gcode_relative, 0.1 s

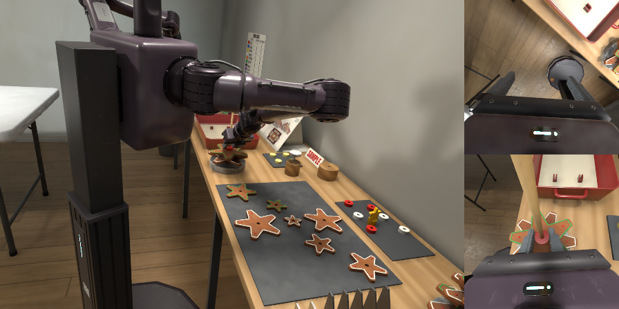R 435 42 96, 23 67 -71, 95 -33 0, 29. L 384 403 254, 0 0 -100, 5 -100 0, 110. Base. Camera -368 -758 555, 66 64 -40, 72 -68 10

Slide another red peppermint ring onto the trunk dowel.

T1 G91 G1 X-0.1 Y-0.2 Z-0.5 A0.0 B0.0 C0.0 S41.9
